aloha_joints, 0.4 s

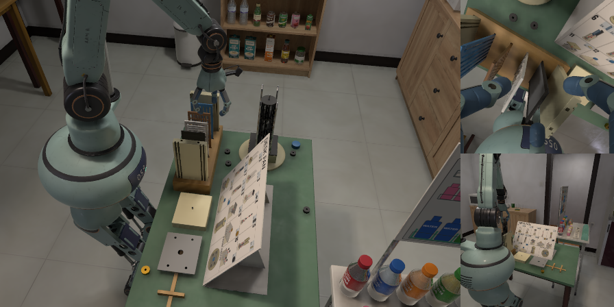R joints -26 6 129 -3 41 118, 315 155 317, 0 1 -100, 2 -100 -1, 61, tips 0 -39 146, 34 19 146, -33 19 146. Torso joints 315. Base. Camera 481 -746 1041, -8 69 -72, 99 14 3
[-0.459, 0.105, 2.251, -0.052, 0.708, 2.051, 0.43, 0.000, -0.039, 0.146, 0.034, 0.019, 0.146, -0.033, 0.019, 0.146, 0.315, 0.000, 0.000, 0.000]

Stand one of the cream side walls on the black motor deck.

[-0.460, 0.104, 2.251, -0.054, 0.708, 2.053, 0.43, 0.000, -0.038, 0.146, 0.034, 0.019, 0.146, -0.034, 0.019, 0.146, 0.315, -0.018, 0.053, 0.000]
